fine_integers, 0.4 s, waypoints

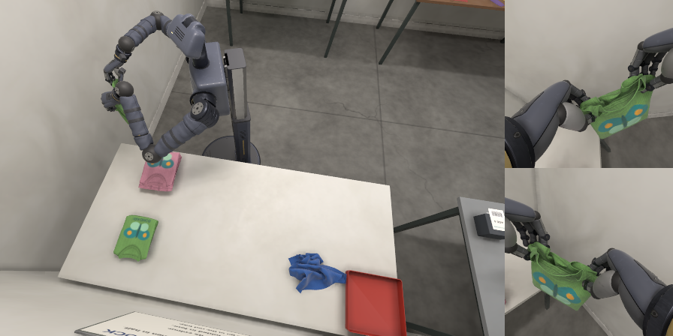R 532 -125 342, 11 34 -94, 98 9 15, 4, tips 14 40 123, 21 58 125, 4 59 125, -12 53 121, -28 55 109. L 529 1 341, 12 -33 -94, -99 5 -15, 4, tips 17 -39 123, 21 -58 125, 4 -58 124, -12 -55 122, -28 -56 110. Base. Camera -21 925 1298, -8 -41 -91, -98 18 1
53152,-12496,34196,-19709,-22062,-4975,396,1440,3956,12320,2120,5837,12535,374,5866,12492,-1216,5316,12129,-2755,5537,10939,52937,103,34071,20096,-21754,4965,408,1660,-3907,12299,2060,-5834,12476,407,-5795,12434,-1247,-5468,12158,-2780,-5648,10952,0,0,0

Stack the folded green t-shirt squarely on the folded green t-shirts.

53016,-12511,34276,-19660,-22125,-4932,0,1646,5047,11924,2028,5257,12296,392,5536,12358,-1217,5397,12128,-2749,5534,10941,52800,105,34149,20085,-21780,5055,0,1629,-4859,11970,2051,-5262,12296,416,-5613,12362,-1248,-5459,12159,-2776,-5644,10954,7416,-4,-22
